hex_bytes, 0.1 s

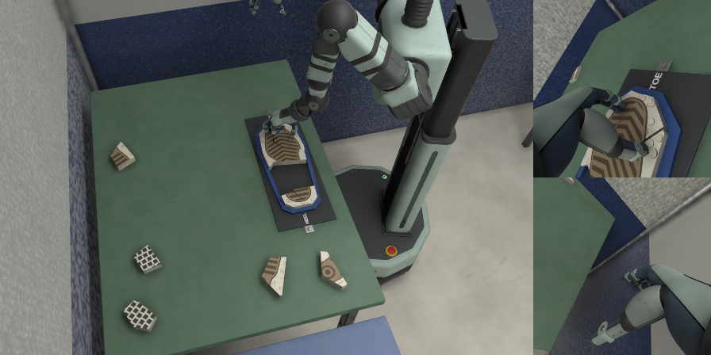R 10 966 1344, 1 100 0, -100 1 7, 81, tips 13 -10 103, 18 89 104, 3 90 105, -11 90 102. L 52 1139 991, 2 100 4, 99 -1 -15, 61, tips 12 -3 104, 20 -75 105, 5 -77 105, -8 -34 55. Base. Camera 1178, 0 81 58, 100 0 0

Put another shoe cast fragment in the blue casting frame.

8008008008008008000008008008008008008008008008008008008007FF8007F28008008004368008008008007EC801800800800800800800800800800
